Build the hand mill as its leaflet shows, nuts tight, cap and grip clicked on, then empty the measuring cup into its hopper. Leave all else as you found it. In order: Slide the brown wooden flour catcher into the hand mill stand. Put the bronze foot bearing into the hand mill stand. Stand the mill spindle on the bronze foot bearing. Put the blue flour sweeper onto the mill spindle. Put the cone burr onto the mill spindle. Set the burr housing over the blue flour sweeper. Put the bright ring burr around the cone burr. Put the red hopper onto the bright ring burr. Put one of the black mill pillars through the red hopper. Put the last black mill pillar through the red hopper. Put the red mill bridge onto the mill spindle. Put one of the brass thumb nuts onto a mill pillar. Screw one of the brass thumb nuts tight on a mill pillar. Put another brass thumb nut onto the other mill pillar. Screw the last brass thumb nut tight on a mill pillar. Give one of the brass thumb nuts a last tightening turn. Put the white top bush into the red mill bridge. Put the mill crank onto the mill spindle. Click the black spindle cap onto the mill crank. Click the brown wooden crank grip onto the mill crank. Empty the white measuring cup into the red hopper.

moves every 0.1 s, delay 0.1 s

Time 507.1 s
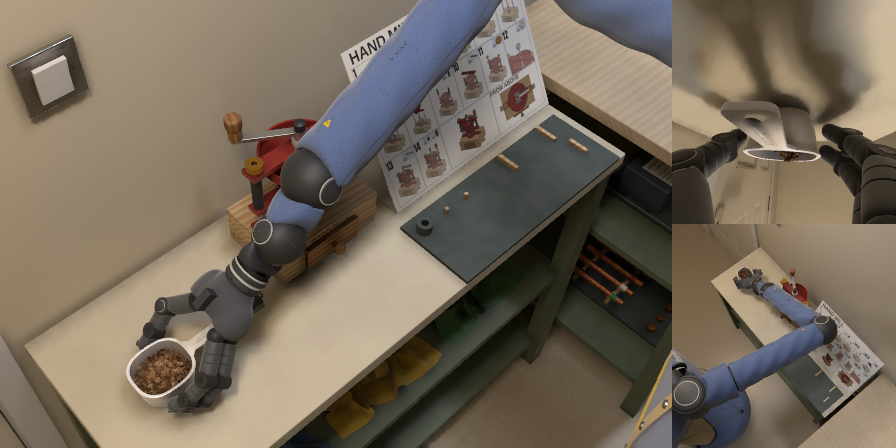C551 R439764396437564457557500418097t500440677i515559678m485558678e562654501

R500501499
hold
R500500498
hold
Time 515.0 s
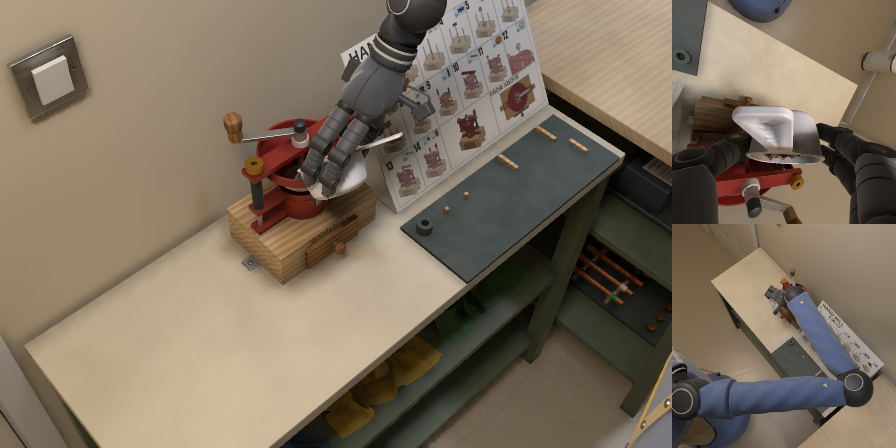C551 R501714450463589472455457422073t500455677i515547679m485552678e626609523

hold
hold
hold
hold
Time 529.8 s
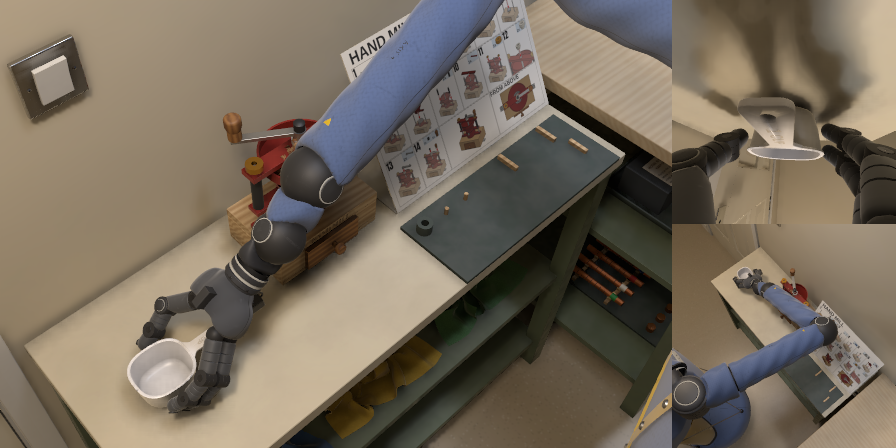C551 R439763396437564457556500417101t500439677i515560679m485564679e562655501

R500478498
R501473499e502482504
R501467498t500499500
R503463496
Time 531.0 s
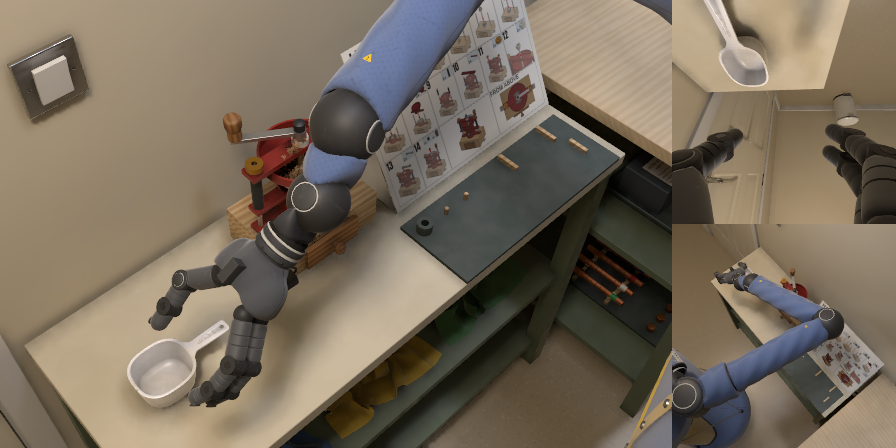C551 R455725378436564457556500417106t500435677i515563679m485564678e564631504

R515493483e495495497
R509496489
hold
R501499498
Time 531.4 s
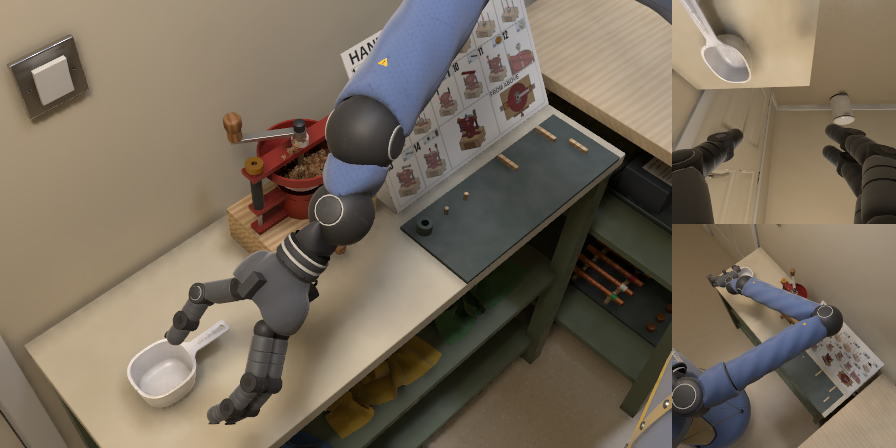C551 R461722372437564457556500417106t500435677i515563679m485564678e562629503

hold
hold
R503498509502501499500
R507496520505502497500
R511494533510505495500e508466502
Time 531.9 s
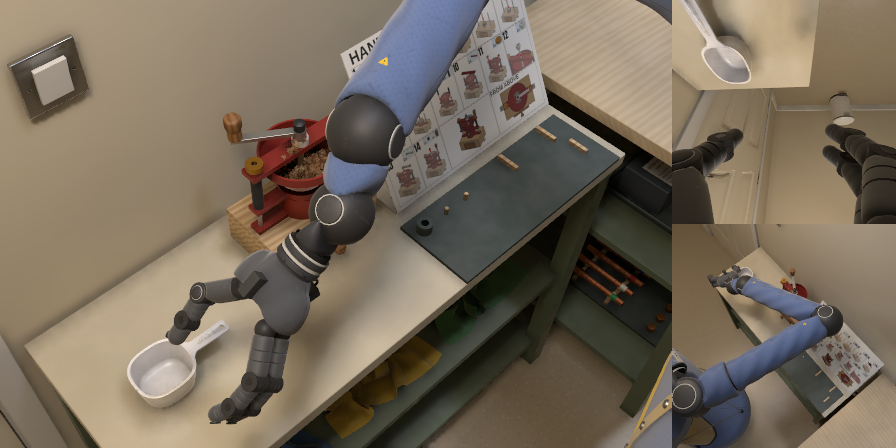C551 R461722374437565458556500417106t500435677i515563679m485564678e562628503

R513493541515507492500e499451493
R514491546518509489500e493442485
R514491549520510488500e488439478
R514491551521511487500e485442473
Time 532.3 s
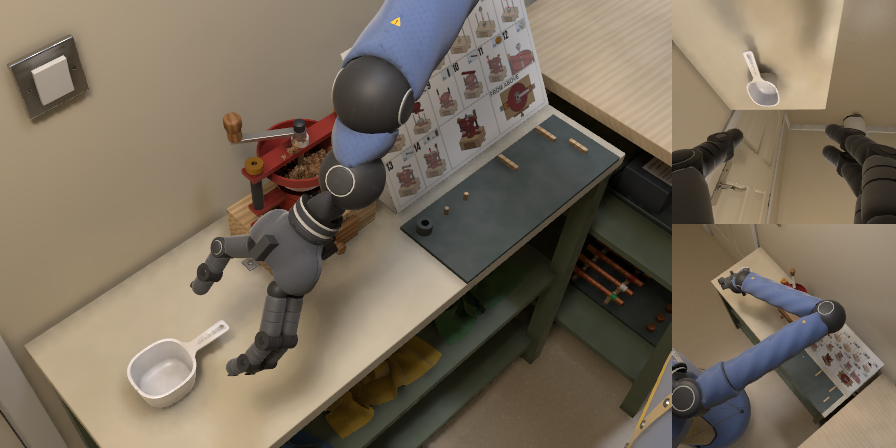C551 R467720392441577476549511413106t500435677i515563679m485564678e564610501

R514491551521511487500e483447470
R515492552521511486500e481453467
R514491552521511486500e479459465
R514491552521511485500e478466465
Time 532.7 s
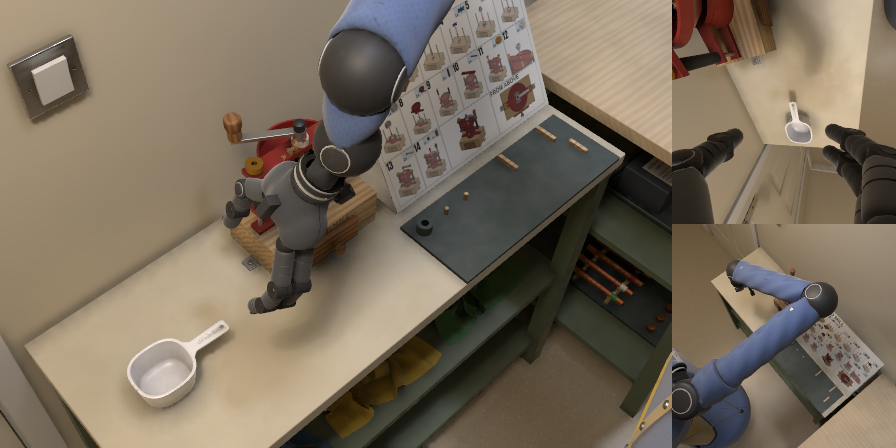C551 R474718415455589508539527412106t500435677i515563679m485564678e559588491

R514492551520511485500e477474466
R513493547517510487500e482482473
R512494542514508490500
R509500529509504494500
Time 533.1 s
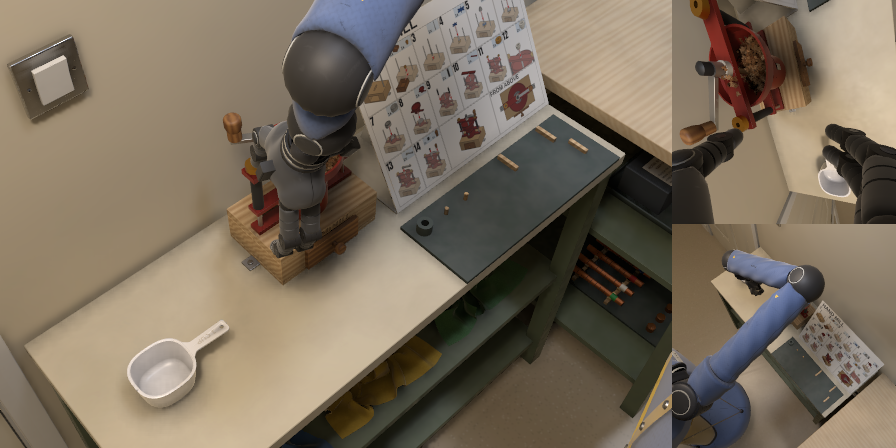C551 R480715438476590536534542416106t500435677i515564679m485564678e552577480

R505505516504502497500
R503505506
hold
R500499497501500500500
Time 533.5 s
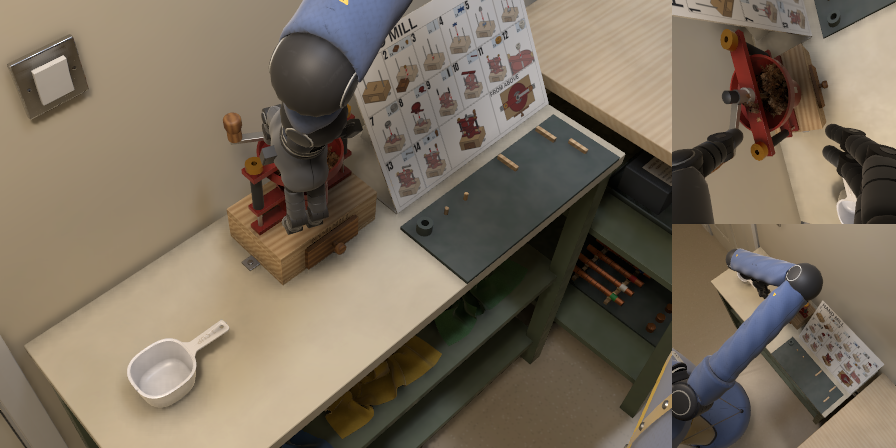C551 R483716447483589543533546418106t500435677i515564679m485564678e551577479

R500498498
hold
hold
hold
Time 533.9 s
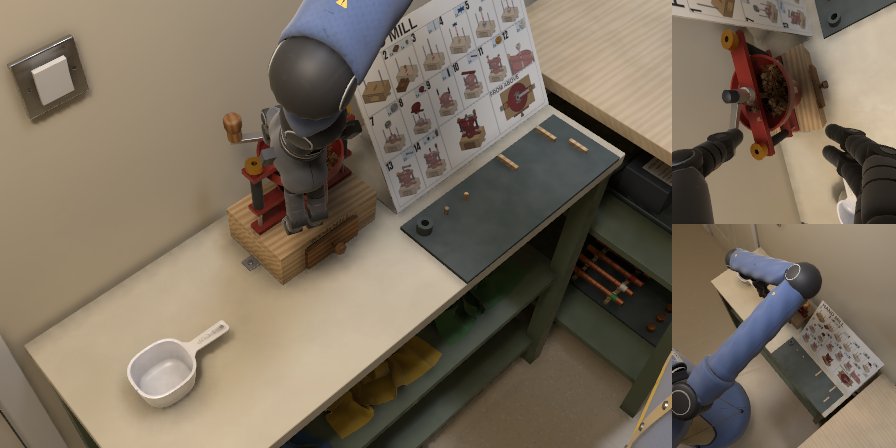C551 R483716447483588543533547418106t500435677i515564679m485564678e551577478

hold
R501506498
R501513498
R501515499
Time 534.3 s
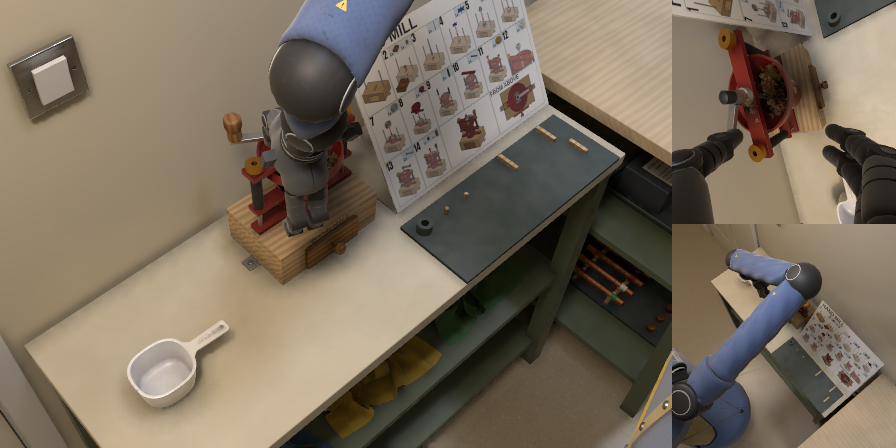C551 R483718447483588543533547418106t500435677i515564679m485564678e550577478

R501512500
R501506499
R501501498
hold
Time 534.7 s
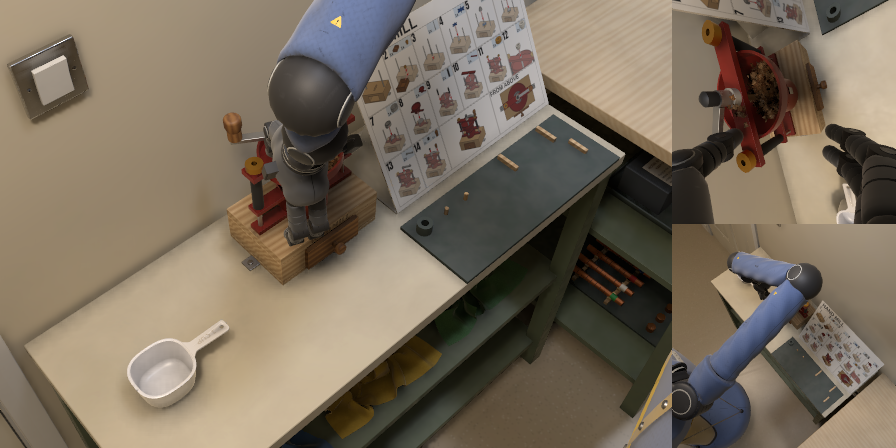C551 R483723447483588543533547418106t500435677i515564679m485564678e548582479

hold
hold
R500500499
hold
R500500499
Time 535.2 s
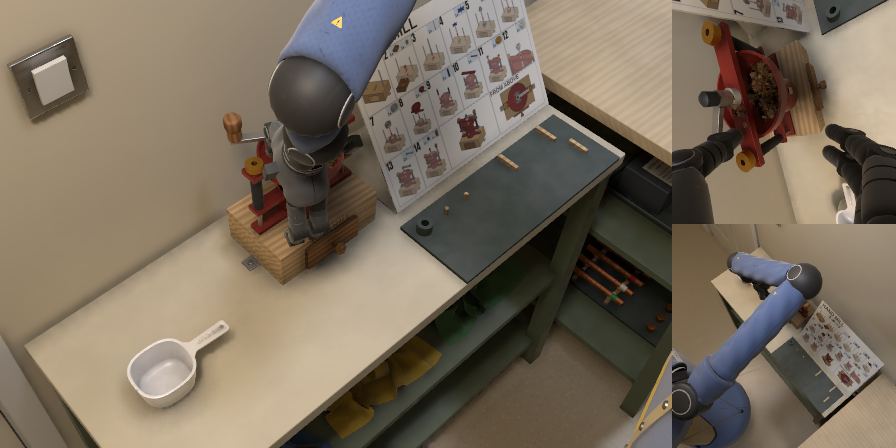C551 R483723447483588543533547418106t500435677i515564679m485564678e548582479

R501500499
R501500499
R500500499
R500500498
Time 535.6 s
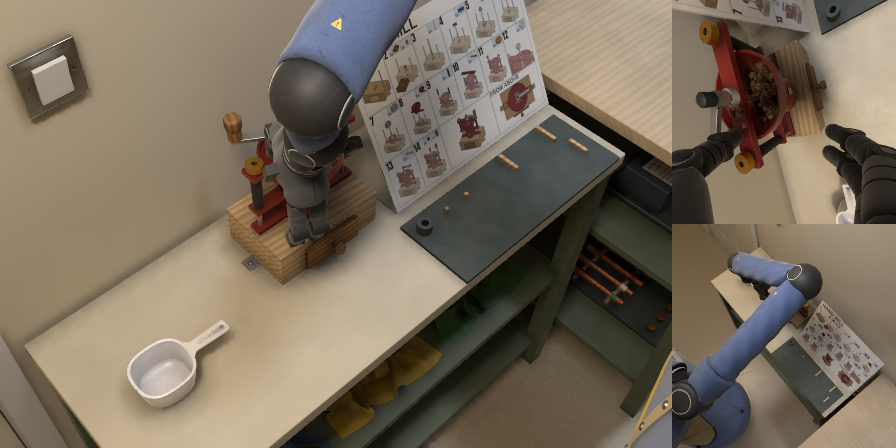C551 R483724447483588543533547418106t500435677i515564679m485564678e548582479

R501500498
R501500498
R500501499
Re499501500
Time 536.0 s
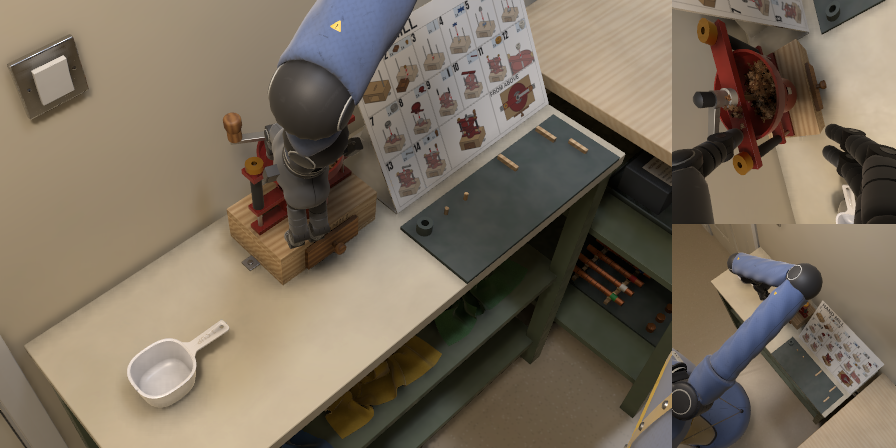C551 R483725447483588543533547418106t500435677i515564679m485564678e548583479

R500500499
R500499499
hold
R501498499
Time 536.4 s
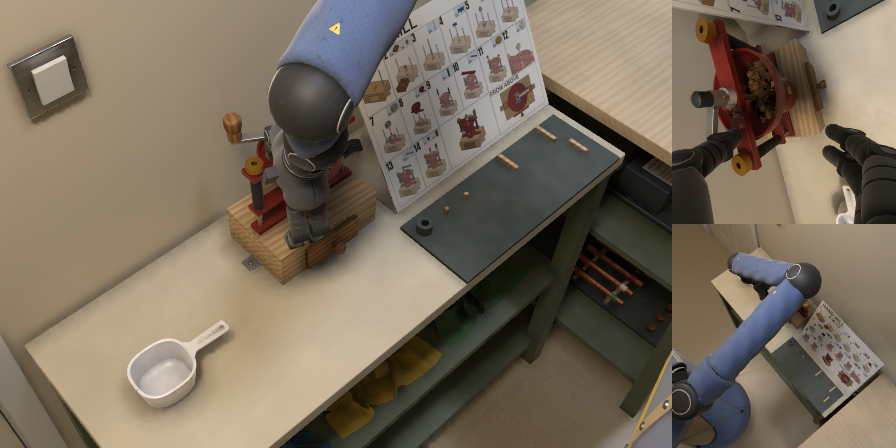C551 R483725447483588544533547418107t500434677i515564679m485564678e547582478

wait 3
Rt500501500
hold
hold
R502499499
R504498500
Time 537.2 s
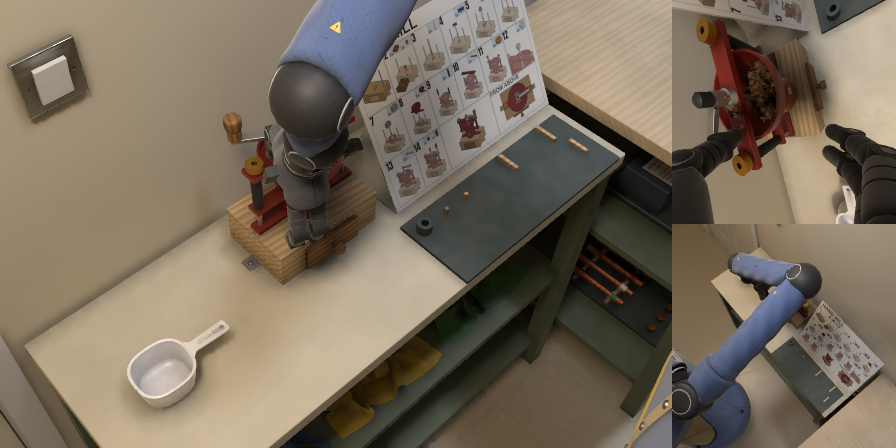C551 R483725447483588544533547418107t500435677i515564679m485564678e548582479

R506498500
R506498500
R506498499
R504499500
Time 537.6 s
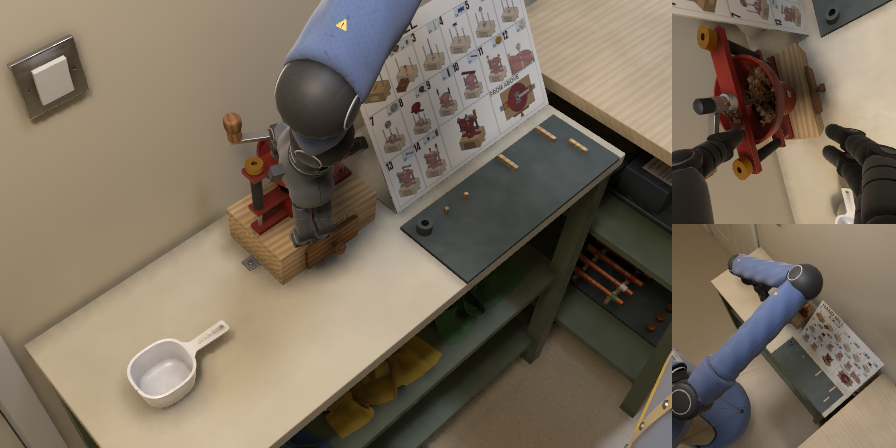C551 R485725448482588544533547418106t500435677i515564679m485564678e549582480

R502499502
R501499503
R501498504
R502498503
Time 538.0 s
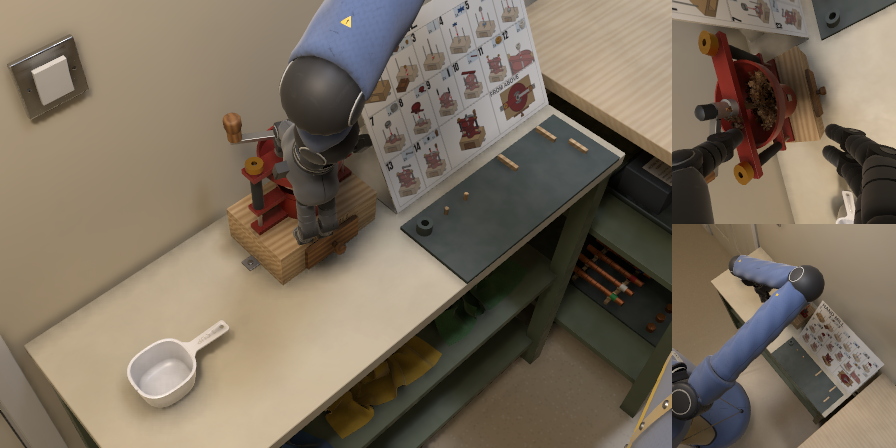C551 R486725449483588543533547418106t500435677i515564679m485564678e550582481

R504499501
R506499500
R506499499
R506498498
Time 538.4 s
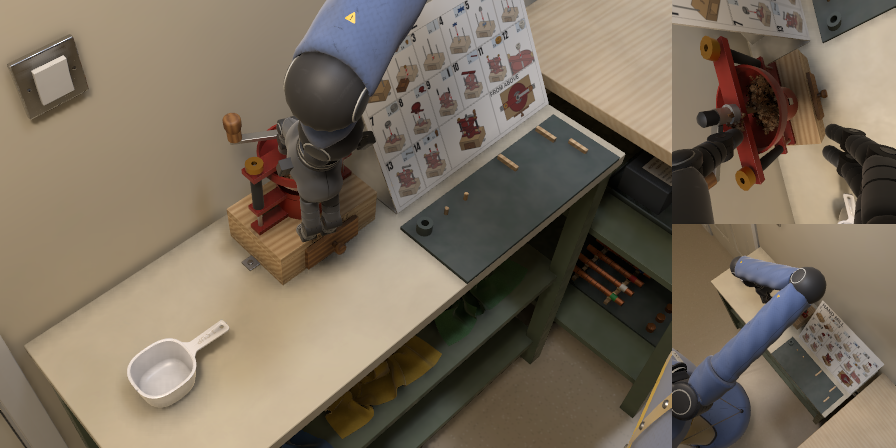C551 R488725451483588543533547418106t500435677i515564679m485564678e552582482

R506499497
R505499496
R505499496
R506498497
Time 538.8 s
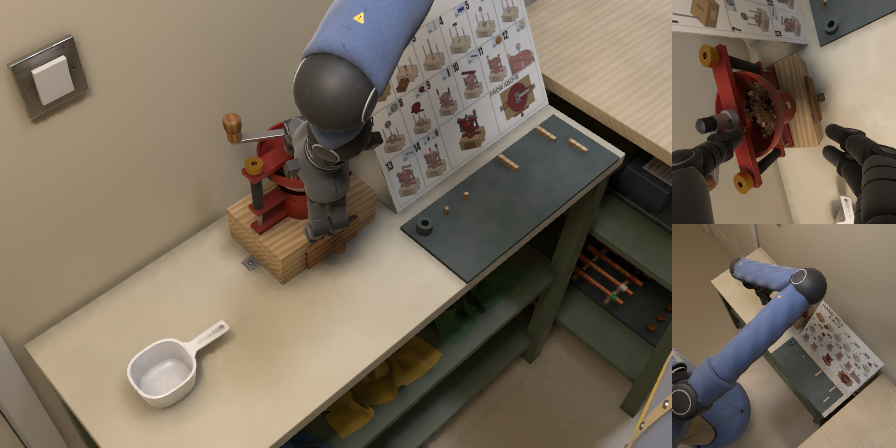C551 R490725450482588544533547418106t500435677i515564679m485564678e552582483

R506499498
R506499498t500499500
R506499498
R507499499
